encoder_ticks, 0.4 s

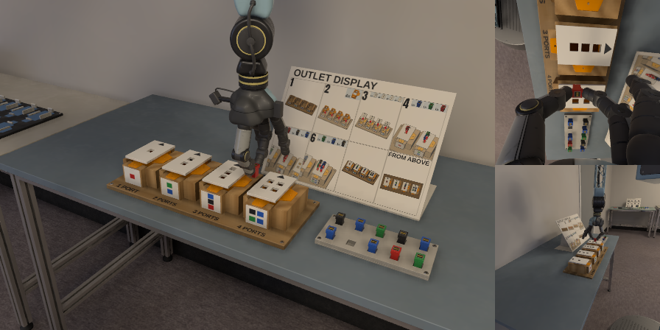R joints 27 64 3 115 27 -2 -66, 542 -209 133, 5 1 -100, 97 22 5, 15, tips 0 -21 175, 30 94 176, 0 17 177, -30 95 176. Torso joints 852. Camera -120 -791 577, 66 60 -46, 68 -74 1
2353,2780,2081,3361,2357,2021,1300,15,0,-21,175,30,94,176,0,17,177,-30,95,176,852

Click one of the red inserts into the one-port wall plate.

2286,2774,2147,3445,2476,1926,1281,1,0,-12,172,30,95,176,0,3,172,-30,95,176,853
